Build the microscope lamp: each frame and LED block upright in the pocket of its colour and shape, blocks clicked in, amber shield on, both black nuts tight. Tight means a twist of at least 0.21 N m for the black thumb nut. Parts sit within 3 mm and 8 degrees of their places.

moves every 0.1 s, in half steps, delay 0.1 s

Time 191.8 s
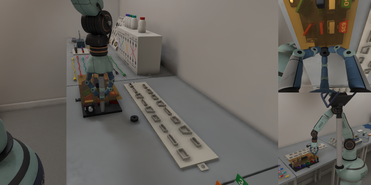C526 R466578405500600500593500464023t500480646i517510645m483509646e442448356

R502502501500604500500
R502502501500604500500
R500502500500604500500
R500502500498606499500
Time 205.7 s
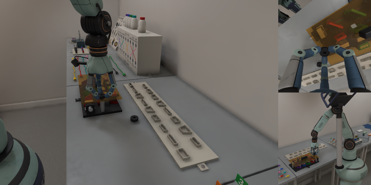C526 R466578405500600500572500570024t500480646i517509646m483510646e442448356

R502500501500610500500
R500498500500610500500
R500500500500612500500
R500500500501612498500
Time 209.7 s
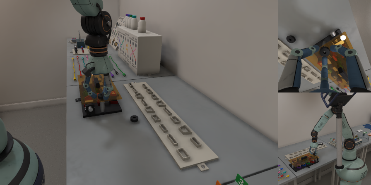C526 R466578405500600500423500564034t500475647i522513647m479512647e442448356

R500500500499382502500
R500500500500382500500
R500500500500382500500
R500500500500384500500
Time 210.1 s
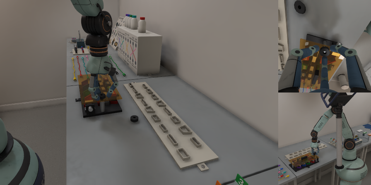C526 R466578405500600500402500479034t500475647i522513647m479512647e442448356

R500500500502390501500
R500500500500430500500
R500500500500476500500
hold
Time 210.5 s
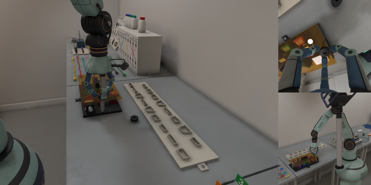C526 R466578405500600500439500421034t500475647i522513647m479512647e442448356

R500500500500500500500
Rt500505500i495497500m504498500
hold
R500500500500504500500t500505500i495497500m504498500
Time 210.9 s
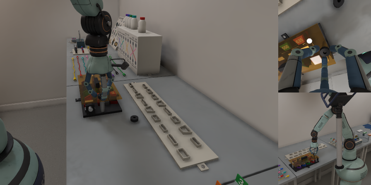C526 R466578405500600500442500418033t500476647i521512647m479512647e442448356

R500500500500510500500i499499499m505497500
R500500500500522500500t500504498i494496497m505497498
R500500500500556500500t500509496i487493494m511493494
R500500500500592500500t500510495i485492493m512492493
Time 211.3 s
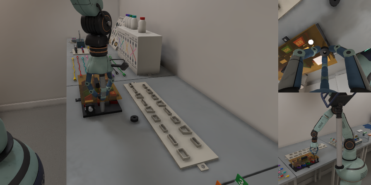C526 R466578405500600500431500427026t500479647i519510647m483511647e442448356

R500500500500606500500i485493493
R500500500500610500500t500511495i484493492m512492493
R500500500500610500500t500512495i482492491m514491492
R500500500500610500500t500513494i481491490m516489491
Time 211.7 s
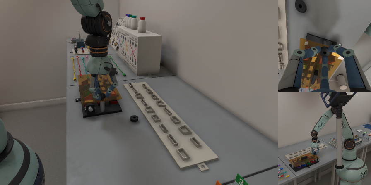C526 R466578405500600500400500498024t500480646i518509647m483510646e442448356

R500498500498610499500
R500498500498610499500i481492490
R500500500501612498500
R500498500501612498500
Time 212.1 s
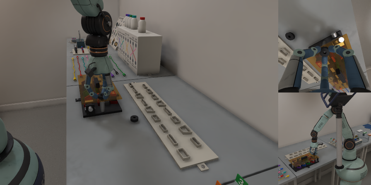C526 R466578405500600499431500573024t500480646i518509646m483510646e442448356

R500498500500610500500
R500500500500610500500
R500500500500610500500
R500498500500610500500
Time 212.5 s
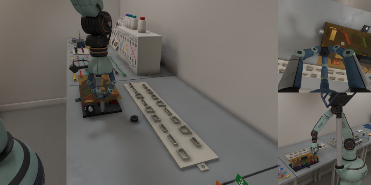C526 R466578405500600500497500600024t500480646i518509646m483510646e442448356

R500498500500612500500
R500500500501612498500
R500500500501610498500
R499498502500610500500
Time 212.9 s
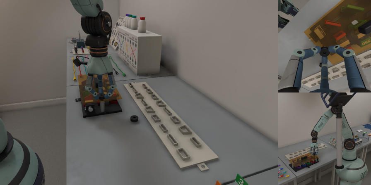C526 R466578405500600500579500562024t500480646i517509646m483510646e442448356

R499498502500610500500
R500500500500610500500
R500498500500610500500
R500498500500612500500
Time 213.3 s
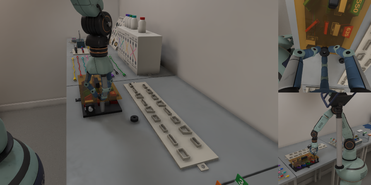C526 R466578405500600500599500484024t500480646i517510646m483509646e442448356

R500500500501610498500
R500500500501610498500
R499498502500610500500
R501498503500610500500
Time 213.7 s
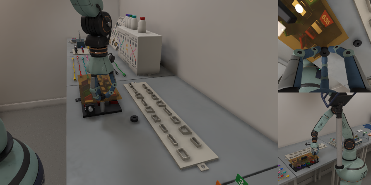C526 R466578405500600500554500416024t500480646i517510646m483510646e442448356

R500500500498610499500
R500500500500604500500
R500498500500564500500
R500498500
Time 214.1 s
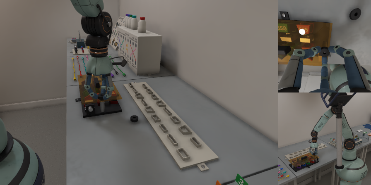C526 R466579405499600500481500402024t500480646i517510646m483510646e442448356

Rt500511495i485493493m514490492
Rt500509496i487495494m511492493
Rt500507497i490496496m509494495
Rt500502499i497498499m503498499
R500500500500498500500t500499500i501500500m499500500
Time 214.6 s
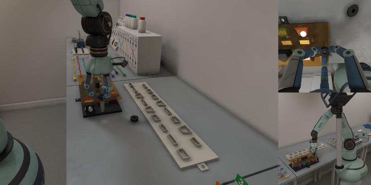C526 R466578405500600500477500403024t500480646i517510646m482510646e442448356

R500500500500488500500t500497500i502501500m498501500
R500500500500474500500t500497500i503502500m497502500
R500500500500440500500
R500500500500404500500m499501500
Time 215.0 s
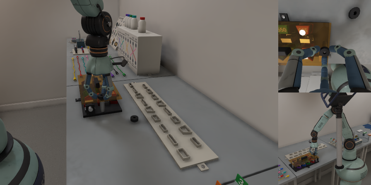C526 R466578405500600500483500401029t500478646i519511647m480511647e442448356

R500500500500388500500t500499500m499501500
R500500500500386500500
R500500500500386500500
R500500500499384502500t500499501
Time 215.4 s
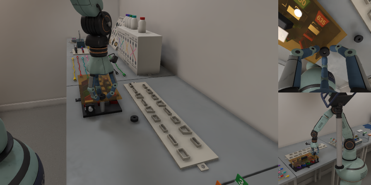C526 R466578405500600500560499420033t500476646i521512647m479512647e442448356

R500500500499384502500i501500500
R500500500502386501500t500499500
R500500500502386501500
R500500500500386500500
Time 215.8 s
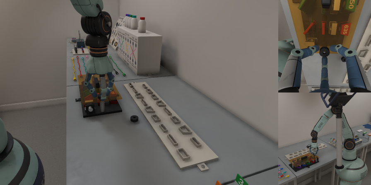C526 R466578405500600500599500483034t500475647i522512647m478513647e442448356

R500500500500386500500
R500500500499384502500
R500500500499386502500
R500500500500386500500
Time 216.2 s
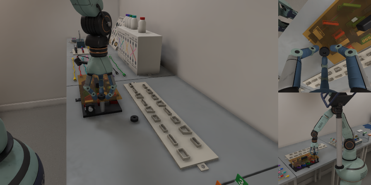C526 R466578405500600500577500563035t500474646i522512647m478513647e442448356

R500500500500386500500
R500500500500384500500
R500500500500384500500
R500500500500386500500
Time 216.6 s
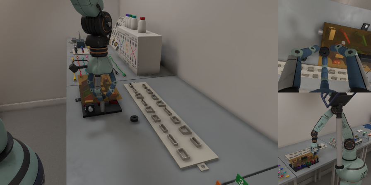C526 R466578405500600500491500600035t500474646i522512647m478513647e442448356

R500500500500386500500
R500500500500386500500
R500500500500388500500
R500500500500394500500
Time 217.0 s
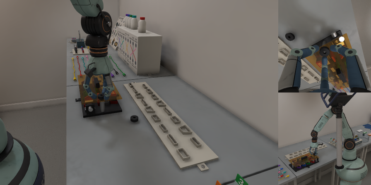C526 R466578405500600500418500558035t500474646i522512647m478513647e442448356

R500500500500434500500
R500500500500476500500
hold
hold
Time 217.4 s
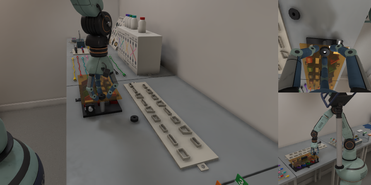C526 R466578405500600500401500510035t500474646i522512647m478513647e442448356

R500500500500502500500t500505500i495497500m505497500
R500500500500504500500
R500500500500510500500i495497500
R500500500500522500500t500499500i499500499
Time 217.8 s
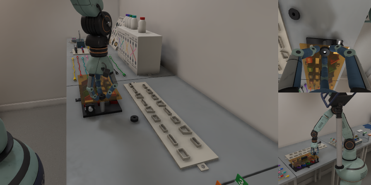C526 R466578405500600500401500512029t500478646i520511647m481511647e442448356

R500500500500554500500t500507497i489494495m510494495
R500500500500586500500t500515493i480489489m519489489
R500500500500602500500t500520490i473486483m525485483
R500500500500606500500i474487484m524485484
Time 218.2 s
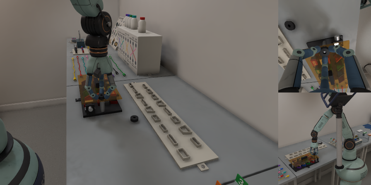C526 R466578405500600500408500540025t500479646i518509647m483511647e442448356

R500498500500606500500m523485485
R500498500500604500500
R500498500500606500500
R500498500500606500500
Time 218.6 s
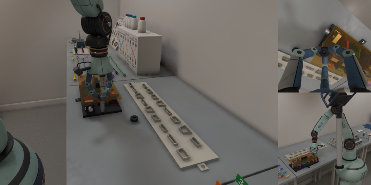C526 R466579405500600500473500596023t500480646i517508646m484510646e442448356

R500498500500604500500
R500498500500604500500
R500498500500604500500
R500498500500604500500
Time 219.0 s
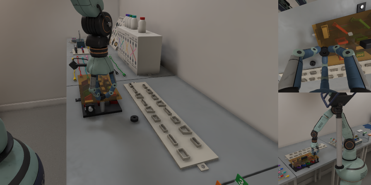C526 R466579405500600500550500586023t500480646i517508646m484510646e442448356

R500498500498606499500t500513494i481492490m516488490
R499498502498606499500i482493491m516488491
R499498502501604498500
R500498500501606498500t500514494i481492490m517488490
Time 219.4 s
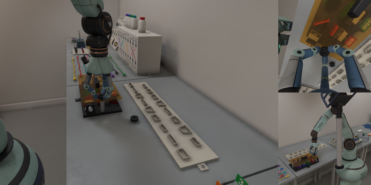C526 R466579405500600499597500526023t500480646i517509646m484510646e442448357

R499498502500606500500t500516493i478491488m520486488
R499498502500606500500t500518491i474491485m520483485
R501498503501606498500t500518491i472492484m520480484
R500500500501602498500i472495485m518476484
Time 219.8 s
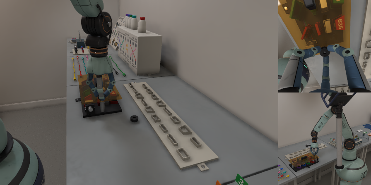C526 R466579405500600499591500458024t500480646i519506646m486514646e442448357

R498498499500578500500i472500486m515473485
R499498497500552500500i472503487m513470485
R498500499500480500500t500517491i473506488m511467485
Ri474508488m510465484
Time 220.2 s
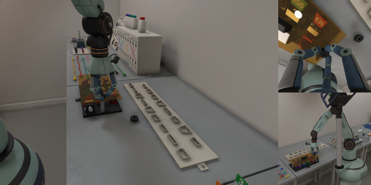C526 R466579405500600500544500410022t500482645i516499644m491519645e442448357

hold
Ri475508488m513465483
hold
R498500499t501518491i476507489
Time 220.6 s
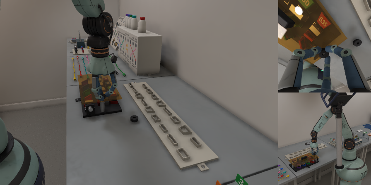C526 R467579405500600500558500419021t500481645i514503644m487518646e443448357

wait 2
Ri479502490
Rt500512494i487498494m514479489
R492500498500498500500t500503499i497500499m503495499
R490500497500494500500t500499500i501501500m499501500
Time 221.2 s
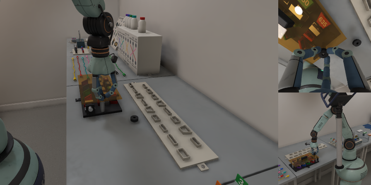C526 R467579405500600500558500419021t500481645i512508644m487517646e443448357

R492500498500488500500t500497500i502502500m496501500
R495502497500470500500t500495500i502503499m494501500
R496502498500432500500i501502499m495500500
R498500499499402502500t500498500
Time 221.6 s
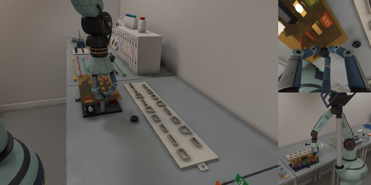C526 R466579405500600500568500426029t500478646i517510645m484519646e442448357

R500500500499388502500
R500500500500390500500t500501500
R500500500500390500500
R500500500500388500500t500499500i502501500m498498500
